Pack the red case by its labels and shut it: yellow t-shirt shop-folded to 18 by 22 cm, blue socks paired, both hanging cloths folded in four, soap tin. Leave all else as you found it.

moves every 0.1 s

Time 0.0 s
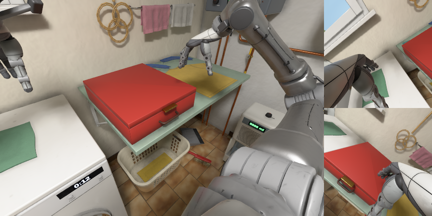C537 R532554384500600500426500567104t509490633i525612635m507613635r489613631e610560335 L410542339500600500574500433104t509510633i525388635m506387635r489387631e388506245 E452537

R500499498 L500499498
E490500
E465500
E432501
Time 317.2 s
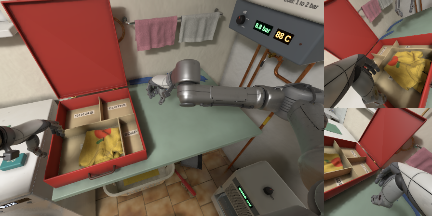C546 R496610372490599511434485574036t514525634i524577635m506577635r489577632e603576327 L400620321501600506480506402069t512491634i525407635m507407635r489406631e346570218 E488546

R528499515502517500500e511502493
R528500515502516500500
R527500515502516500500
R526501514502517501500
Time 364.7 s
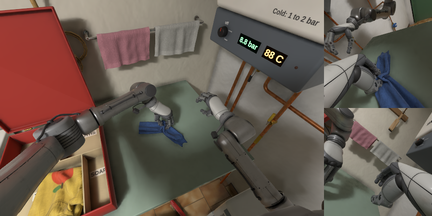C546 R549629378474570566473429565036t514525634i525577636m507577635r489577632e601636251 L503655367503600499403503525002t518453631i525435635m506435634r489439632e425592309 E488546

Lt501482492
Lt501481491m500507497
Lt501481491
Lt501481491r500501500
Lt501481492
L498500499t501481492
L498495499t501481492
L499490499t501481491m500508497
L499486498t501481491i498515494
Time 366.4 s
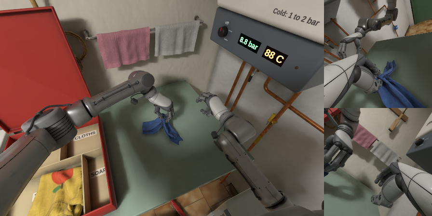C546 R549629378473570566473429565036t514525634i525577636m507577635r489577632e601636251 L503640367502600500403502525002t518453632i524435635m507435635r489440632e421585312 E488546

L499497498t501481491
L499499498t501481491
Lt501481491
Lt501481491
Lt501481491
L499499498t501481491
L498499498t501481491
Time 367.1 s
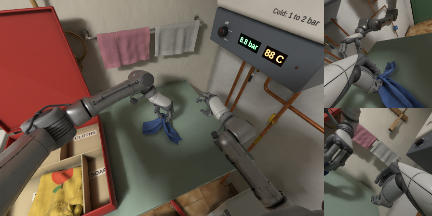C546 R549629378474570566473429565036t514525634i525577636m507577635r489577632e601636251 L503640367502600499403502525002t518453632i525435635m507435635r489440632e421585312 E488546

Lt501481491
Lt501481491
Lt501481491
Lt501481491
L499492498t501481491
L498479498t501481491
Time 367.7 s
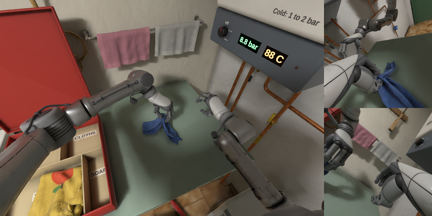C546 R549629378473570566473429565036t514525634i525577636m507577635r489577632e601636251 L502639367502600499403502525002t518453632i524435635m507435635r489440632e420585312 E488546

L497470499t501481491
L497468498t501481491
L496468498t501481491
L495468498500499500500t501481491
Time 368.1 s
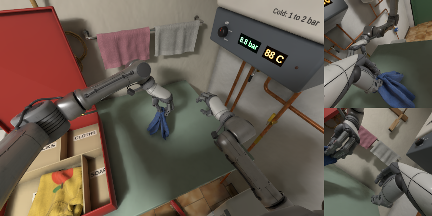C546 R549629378473570566473429565036t514525634i525577636m507577635r489577632e601636251 L501627367502600500403502525002t518453632i524435635m507435635r489440632e417579313 E488546

L493468498500497500500t501481491
L490470496500496500500t501481491
L488471495499496500500t501481491e486485500
L485472495499495500500t501481491e484485499
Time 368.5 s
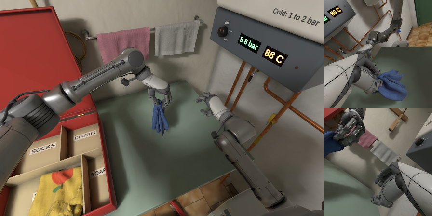C546 R549629378473570566473429565036t514525634i525577636m507577635r489577632e601636251 L498614366502600500402502520002t518453632i525435635m507435635r489440632e411573313 E488546

L482474494500495500500t502481491e481489496
L479477493500495499500t502481491e479492494
L477479492500495499500t502481491
L475482491500495500500t502481491
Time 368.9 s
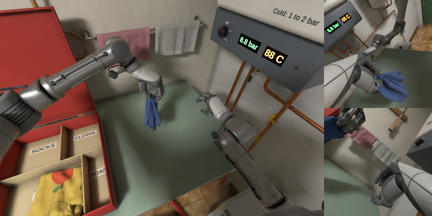C546 R550629378473570566473429565036t514525634i525577636m507577635r489577632e601636251 L489604364503600500401503512002t518453632i525435635m507435635r489440632e401569311 E488546

L474486490499496500500t502481491
L474488491499496500500t502481491
L477490492500497500500t502481491
L482493493500498500500t502481491
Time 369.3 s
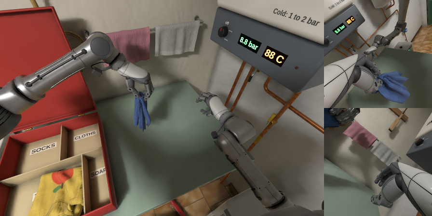C546 R550629378473570566473429565036t514525634i525577636m507577635r489577632e602636251 L479598361503600500400503506002t518453632i525435635m507435635r489440632e392568306 E488546

L488496495t502481491
L495499497499499500500t502481491
Lt502481491
L500499499t502481491
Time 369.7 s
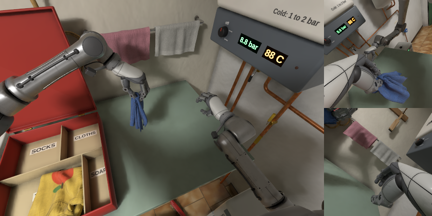C546 R550629378474570566473429565036t514525634i525577636m507577635r489577632e602636251 L476598360503600500400503504002t518453632i525435635m507435635r489440632e389567304 E488546

Lt502481491
Lt502481491
Lt502481491
Lt502481491
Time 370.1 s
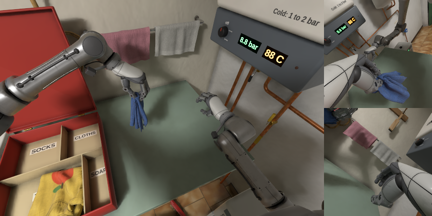C546 R550629378474570566473429565036t514525634i525577636m507577635r489577632e602636251 L476598360503600499400503504002t518453632i525435635m507435635r489440632e389567304 E488546

Lt502481491
Lt502481491
Lt502481491
Lt502481491
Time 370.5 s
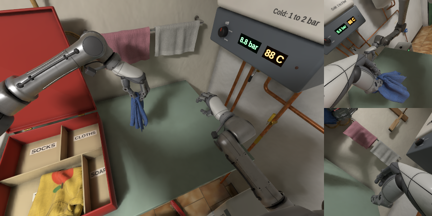C546 R550629378474570566473429565036t514525634i525577636m507577635r489577632e602636251 L476598360503600499400503504002t518453632i525435635m507435635r489440632e389567304 E488546

L493498497501499501500t502481491
L476495493500496503500t502481491
L461492490500493505500t502481491
L455491488499493506500t502481491
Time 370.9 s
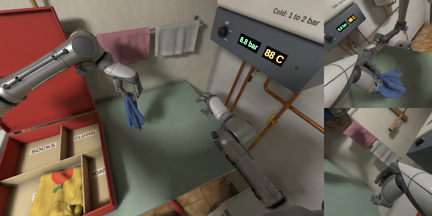C546 R550630378473570566473429565036t514525634i525577636m507577635r489577632e601636251 L467596358498600500400498499002t518453632i525435635m507435635r489440632e382565300 E488546

L455492488499493506500t502481491
L456494488499492506500t502481491e473485478
L456495488499492506500t502481491e474485477
L456495488499493506500t502481491e477489477
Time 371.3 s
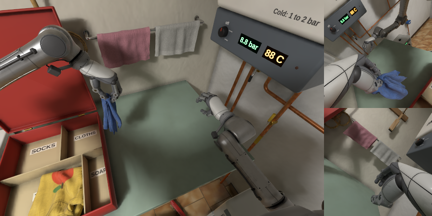C546 R550629378473570566473429565036t514525634i525577636m507577635r489577632e602636251 L448594353490599498401490487002t518453632i525435635m507436635r489440632e371560290 E488546

L456496488499493506500t502481491
L456498488499492507500t502481491
L456499487498493507500t502481491
L457500487497493508500t502481491
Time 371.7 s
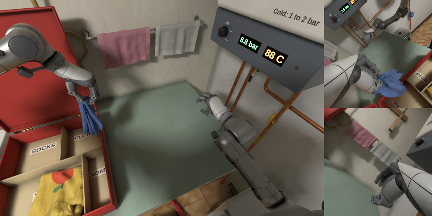C546 R550629378473570566473429565036t514525634i525577636m507577635r489577632e602636251 L428593348481598495405481477002t518453632i525435635m507436635r489440632e361556280 E488546

L458500488497493508500t502481491
L458502488497493508500t502481491i498515495
L457502487497494508500t502481491
L457503486497494508500t502480491
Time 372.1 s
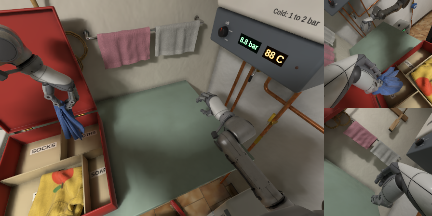C546 R550629378474570566473429565036t514525634i525577636m507577635r489577632e602636251 L409594343471595489410469469002t518453632i525436635m507436635r489440632e355552270 E488546

L457503487497493508500t502480491i498515494m499508497
L458504487497493509500t502480490
L458505488497493509500t502479490i498515494r500501500
L458506488497493508500t502479490
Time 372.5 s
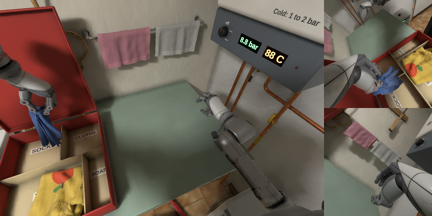C546 R550629378474570566473429565036t514525634i525577636m507577635r489577632e602636252 L390596338461590481418457461001t518454632i525436635m506436635r489440632e352549262 E488546

L458509488496494508500t502479490e496494488
L460514489496495508500t502479490m500508497
L462517490496496508500t502479490
L465520491496496508500t502479490
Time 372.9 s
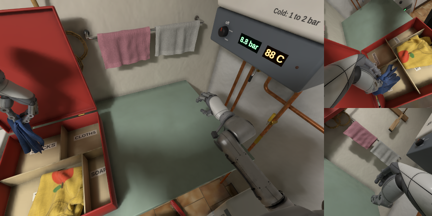C546 R550629378474570566473429565036t514525634i525577636m507577635r489577632e602636252 L372601334454584473427446458001t518454632i525436635m506437635r489441632e349547256 E488546

L470520492496497507500t502479490
L477517493497498505500t502479490
L485511495499499504500t502479490
R501499499 L494505497t502478490
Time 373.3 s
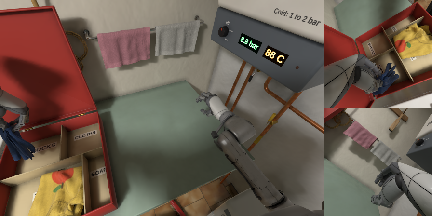C546 R550629378474570566473429565036t514525634i525577636m507577635r489577632e602636252 L361609331449579467433439458001t518454632i525436635m506437635r489441632e349549254 E488546

L500500499500500501500t502478490
Lt502478490
Lt502478490i497515494
L501499499t502478490
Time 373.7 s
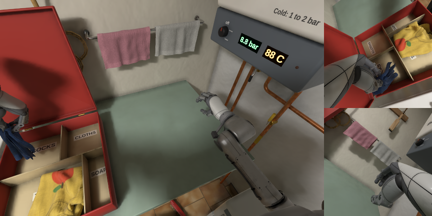C546 R550629378474570566473429565036t514525634i525577636m507577635r489577632e602636252 L360609331448579467433438458001t518454632i525436635m506437635r489441632e349550255 E488546

Lt502478490
L502499499t502478490
Lt502478490
Lt502478490
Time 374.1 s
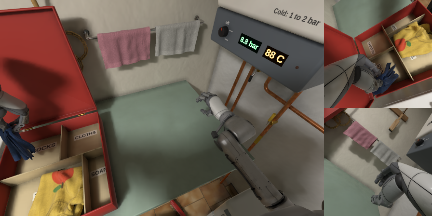C546 R550629379474570566473429565036t514525634i525577636m507577635r489577632e602636252 L360609331448579467433438458001t518454633i525436635m506437635r489441632e349550255 E488546

Lt502478490
Lt502478490
Lt502478490
Lt502478490r500501500
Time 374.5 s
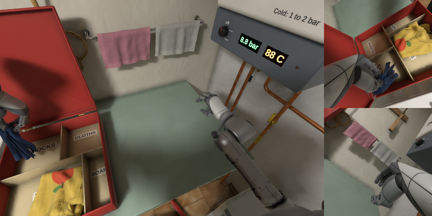C546 R550629378474570566473429565036t514525634i525577636m507577635r489577632e602636252 L360609331448579467433438458001t518454633i525436635m506437635r489441632e349550255 E488546

Lt502478490
Lt502478490
Lt502478490
Lt502478490
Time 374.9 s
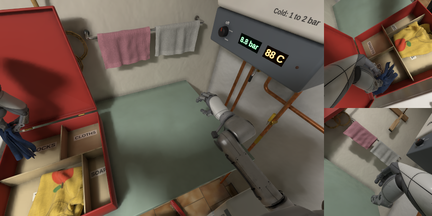C546 R550629378474570566473429565036t514525634i525577636m507577635r489577632e602636252 L360609331448579467433438458001t518454633i525436635m506437635r489442632e349550255 E488546

Lt502478490
Lt502478489i498516494
Lt502478489
Lt502478489
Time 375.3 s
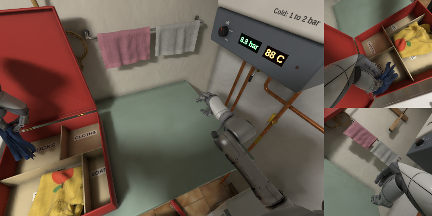C546 R550629378474570566473429565036t514525634i525577636m507577635r489577632e602636252 L360609331448579467433438458001t518454633i526436635m506437635r489442632e349550255 E488546

Lt502478490m500508497
Lt502478490
Lt502478489
Lt502477489m499509496
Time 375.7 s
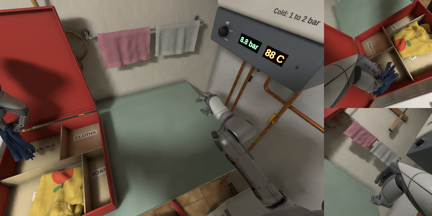C546 R550629378474570566473429565036t514525634i525577636m507577635r489577632e602636252 L360609331448579467433438458001t518454633i526437635m507437635r489442632e349550255 E488546

Lt502477489
Lt502477489
Lt502477489
Lt502477489
Lt502477489
Lt502477489
Lt502477489
L497494498501500499500t502477489
L487485493502500497500t502477489
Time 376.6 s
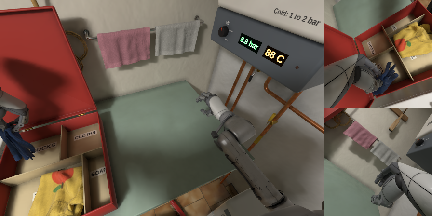C546 R550629378474570566473429565036t514525634i525577636m507577635r489577632e602636252 L360608331448579468433439458001t518454633i526437635m506437635r489442632e349549254 E488546

L477479488503500496500t502477489
L471480485504499495500t502477489
L468486485504499494500t502477489
L466494485503500494500t502477489
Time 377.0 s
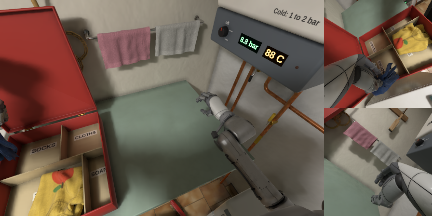C546 R550629379474570566473429565036t514525634i525577636m507577635r489577632e602636252 L348601326455585472429447454001t518454633i526437635m506437635r489442632e346544245 E488546

L467499485503500495500t502478489
L467503484503500496500t502478489
L469507485503500496500t502478490
L473514487503500496500t502478490
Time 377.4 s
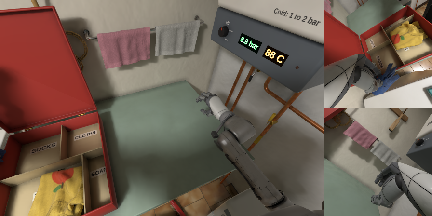C546 R550629379474570566473429565036t514525634i525577636m507577635r489577632e602636252 L334603320461589475425454452001t518454633i526436635m506437635r489442632e345542237 E488546

L481521491502500497500t502478490e500504495
L490526494t502478490
L497527497t502478490
L501524499t502478490
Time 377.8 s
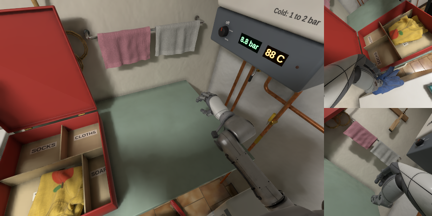C546 R550629379474570566473429565036t514525634i525577636m507577635r489577632e602636252 L328614318464590477424457451001t518454633i526436635m506437635r489442632e345544236 E488546

L505517501t502478490
L513508504500500502500t502478490
L520502508499500503500t502478490
L522501510498500503500t502478490
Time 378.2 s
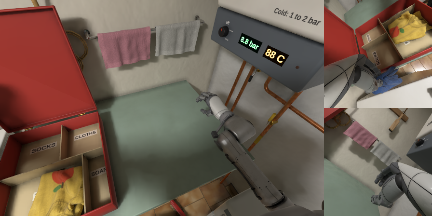C546 R550629379474570566473429565036t514525634i525577636m507577635r489577632e602636252 L333619320462589476425455452001t518454633i526436635m506437635r489442632e345547238 E488546

L522503510498500503500t502478490
L522505510499500503500t502478490
L521506509499500502500t502478490i497516494
L521506508t502478489
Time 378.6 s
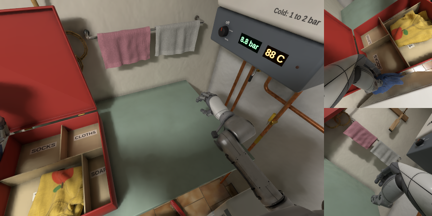C546 R550629379474570566473429565036t514525634i525577636m507577635r489577632e602636252 L341621324459587474427451453001t518454633i526436635m506437635r489442632e346550242 E488546

L520507508t502477490
L519510508t502477490
L517512508501500499500t502477490
L517513507t502477489r500501500
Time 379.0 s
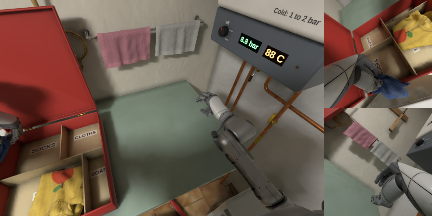C546 R550629379474570566473429565036t514525634i525577636m507577635r489577632e602636252 L349626328459587474426451453001t518454633i526436636m506437635r489442632e347554246 E488546

L516513507501500499500t502477489i497517493
L516513507502501498500t502477489
L516513507502501497500t502477489
L515514507503500495500t502477489e503509507
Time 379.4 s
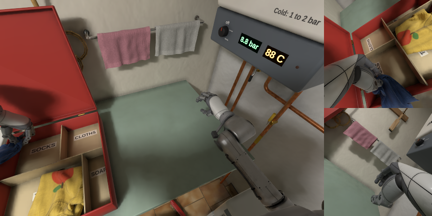C546 R550629379474570566473429565036t514525634i525577636m507577635r489577632e602636252 L356632331461589476425454452001t518454633i526436636m506437635r489443632e348559249 E488546

L514514506504500494500t502477489
L514514506505500493500t502477489
L514515507505500493500t502477489
L513514507505500493500t502477489
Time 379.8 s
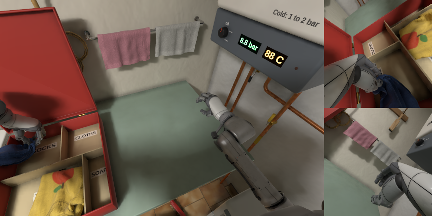C546 R550630379474570566473429565036t514525634i525577636m507577635r489577632e602636252 L362640335470594481421465450001t518453633i526436636m506437635r489443632e349564250 E488546

L514514507506500492500t502477489
L514514507507500491500t502477489
L513513507507500490500t502477489
L512512506507500489500t502477489
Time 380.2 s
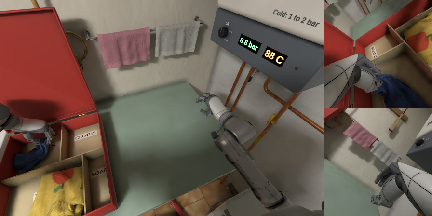C546 R550630379474570566473429565036t514525634i525577636m507577635r489577632e602636251 L368647338483598489417480448001t518453633i526436636m506437635r489443632e350569249 E488546

L511511506506500490500t502477489
L509509504505500493500t502477489m500510496
L507506503504500495500t502478489
Lt502478489
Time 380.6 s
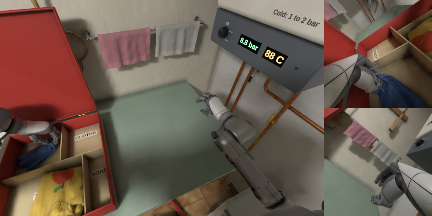C546 R550630379474570566473429565036t514525634i525577636m507577635r489577632e602636251 L372651341495600497416494447001t518453633i526436636m507436636r489443632e351574248 E488546

Lt502478489
Lt502478489
Lt502477490
L501499499t502479490i497516494m499509496
L502500498501500499500t501489495i498511496m499506497r500498500
L502501497501500498500t499502500i499504499m500502499r500494500
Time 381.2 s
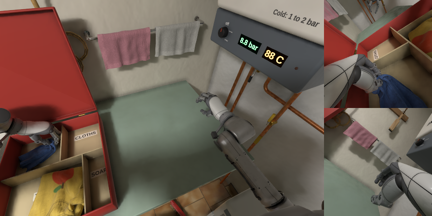C546 R550630379474570566473429565036t514525634i525577636m507577635r489577632e602636251 L372651341496600498416495447001t518453633i525436636m506437636r489442632e351575248 E488546

L501500497t498512502i499497500m500496500r500490500
L500499497t497516502i499493500m500493500r500489500
Lt497515501i500491500m500492500
L500498498t499504500i500499500m500497500r500500499
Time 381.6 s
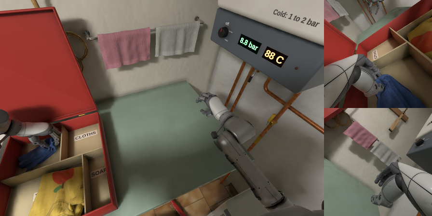C546 R550630379474570566473429565036t514525634i525577636m507577635r489577632e602636251 L372652340497600498416496447020t515468635i524431635m506432635r489431632e351575247 E488546

L501496498t500501500i501500500m500496500r500499500
L501495498t500502500i500498500m500493500r500496500
L500496498i500495500m500494500r500494500
L500492498t500501500i500498500m500498500r500498500
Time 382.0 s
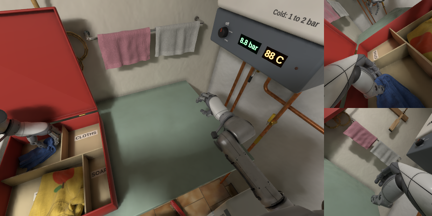C546 R550630379474570566473429565036t514525634i525577636m507577635r489577632e602636252 L372651340497600498416497446027t515471634i525428635m506426635r489428632e350574246 E488546

L500480497t500503500i500497500m500497500r500497500
L501470496501499500500m500499500
L502466495501496499500t499504500i500496500m500497500r500496500e493479491
L503467494501494498500e493477488
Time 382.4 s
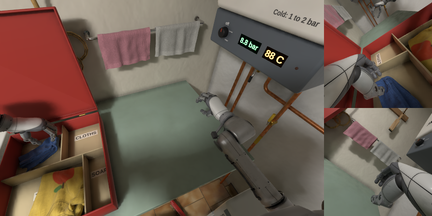C546 R550629378474570566473429565036t514525634i525577636m507577635r489577632e602636251 L372640338498600499417497444033t515473634i525425635m506424635r489425632e348567243 E488546

L504468493502493497500m500499500
L506468492503493496500
L508470491503492496500
L510471490503490497500
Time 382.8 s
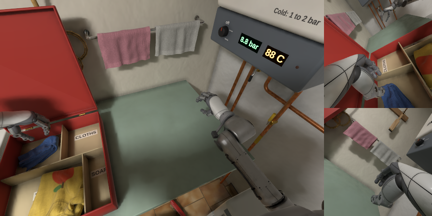C546 R550629379474570566473429565036t514525634i525577636m507577635r489577632e602636252 L374626336502600503424503435036t514475634i525424636m506423635r489423632e345557235 E488546

L513472490503487497500
L517474491503486496500
L520477492504486496500
L519481492504488497500
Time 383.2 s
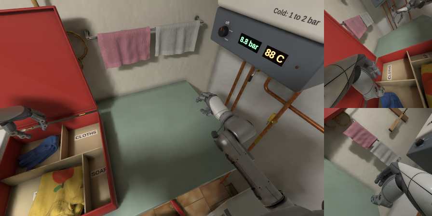C546 R550629379474570566473429565036t514525634i525577636m507577635r489577632e602636252 L381615332506599508439510422036t514475634i525424636m506423635r489423632e344547226 E488546

L517486493503491498500
L513490495502494498500
L507495497
hold
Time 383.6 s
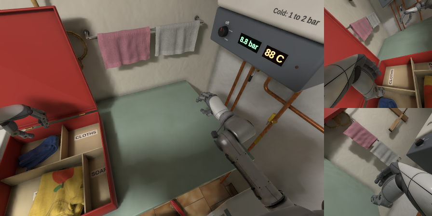C546 R550629379474570566473429565036t514525634i525577636m507577635r489577632e602636252 L386611331507599512447514417036t514475634i525424636m506423635r489423632e344542223 E488546

hold
hold
R499499500501499498500
R496499502502498494500
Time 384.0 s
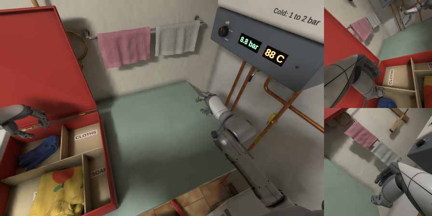C546 R549629379475570566471429564036t514525634i525577636m507577635r489577632e602635252 L386611330507599512447514417036t514475634i525424636m506423635r489423632e344542223 E488546

R492499505504497489500e498498511
R488499508507495484500e495499515
R485498511509493480500e495499519
R481497513511492475500e496498524
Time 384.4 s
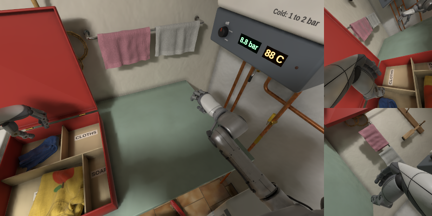C546 R544629384487568572448434553036t514525634i525577636m507577635r489577632e601635258 L386611331507599512447514417036t514475634i525424636m506423635r489423632e344542223 E488546

R479495515513491471500e495496528
R476493516516490467500e494495531
R474490517518489464500e494494533
R473487518520488461500e493492535
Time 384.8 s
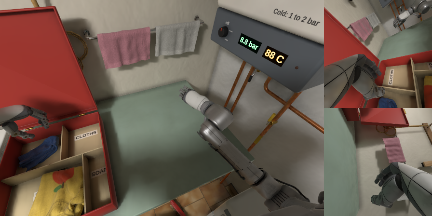C546 R534625392507550586413460529036t514525634i525577636m507577635r489577632e599634271 L386611330507599512447514417036t514475634i525424636m506423635r489423632e344542223 E488546

R471483519522487459500e492490537
R470480519523487458500e492488538
R469478517524487457500e491486537
R468476516526487457500e491485536
